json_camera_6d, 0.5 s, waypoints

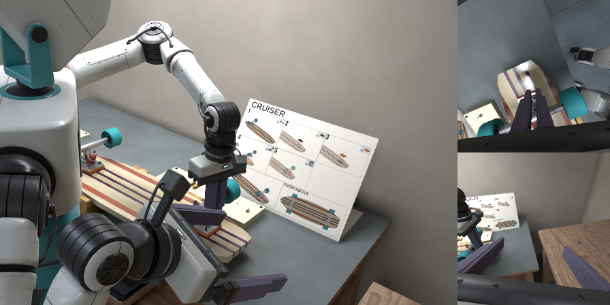R 23 139 660, 61 15 78, 60 55 -58, 128. L -37 154 1078, -9 88 46, -79 22 -57, 9. Base. Camera 748, 8 -89 -44
{"right": {"position": [0.023, 0.139, 0.660], "rotation": [0.518, -0.819, -0.245, 0.601, 0.553, -0.577], "gripper": 0.128}, "left": {"position": [-0.037, 0.154, 1.078], "rotation": [0.607, 0.421, -0.674, -0.789, 0.219, -0.574], "gripper": 0.009}, "base": [0.000, 0.000, 0.000]}

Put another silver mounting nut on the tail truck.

{"right": {"position": [0.023, 0.138, 0.660], "rotation": [0.518, -0.819, -0.245, 0.601, 0.553, -0.577], "gripper": 0.128}, "left": {"position": [-0.050, 0.170, 1.101], "rotation": [0.611, 0.415, -0.674, -0.786, 0.218, -0.578], "gripper": 0.008}, "base": [0.000, 0.000, 0.000]}
